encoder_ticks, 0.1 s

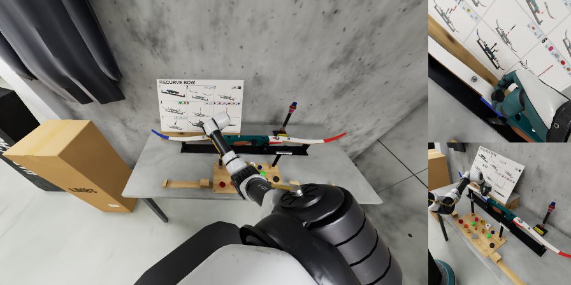R joints 29 18 71 3 -66 21, 585 -415 132, 0 0 -100, 90 -43 -1, 23, tips 16 28 124, 24 65 125, 7 68 125, -10 40 63, -21 40 56. Torso joints 442. Base. Head -34 47. Camera 59 -50 756, 56 -38 -73, -57 -82 0
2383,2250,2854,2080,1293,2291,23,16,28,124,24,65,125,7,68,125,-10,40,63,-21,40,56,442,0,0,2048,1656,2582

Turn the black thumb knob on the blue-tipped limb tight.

2391,2228,2839,2000,1277,2397,9,17,43,120,23,57,123,5,59,122,-10,40,60,-21,39,55,442,0,0,2048,1656,2582
